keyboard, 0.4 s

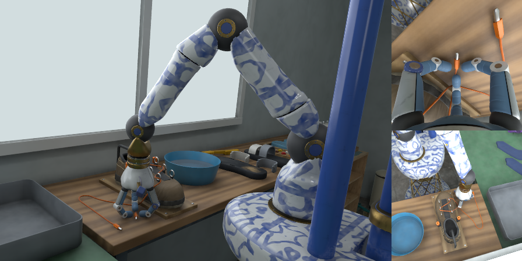R -130 431 856, -1 100 7, -97 -3 26, 22, tips 0 -19 132, 16 9 132, -17 9 132. Base. Camera 431, 2 20 98, 100 -9 0

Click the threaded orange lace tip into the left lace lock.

> r1 x8 thumb 0 5 1 index -4 -2 0 middle 4 -2 0
